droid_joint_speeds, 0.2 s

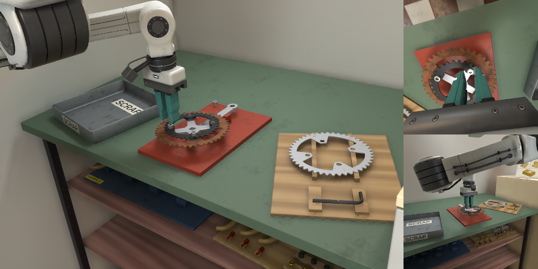R joints -93 74 96 121 -73 -94 -40, 622 176 94, 0 0 -100, -21 98 0, 20. Torso joints 524. Base. Camera 131 -680 575, 49 72 -48, 80 -60 -9

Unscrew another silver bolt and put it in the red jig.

[-0.01, 0.00, 0.01, 0.03, 0.01, 0.01, 0.01, 0.79, 0.000, 0.000, 0.000, 0.00]
